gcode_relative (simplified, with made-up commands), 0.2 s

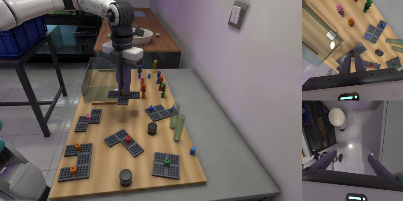R 460 -420 232, 0 0 -100, 0 -100 0, 128. L 421 333 125, 0 0 -100, 92 -40 0, 15. Base. Camera 542 -206 486, -3 81 -59, 100 8 6

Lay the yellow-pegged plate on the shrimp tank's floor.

T2 G91 G1 X-13.3 Y28.1 Z20.9 A-0.1 B-0.2 C0.7 S0.4
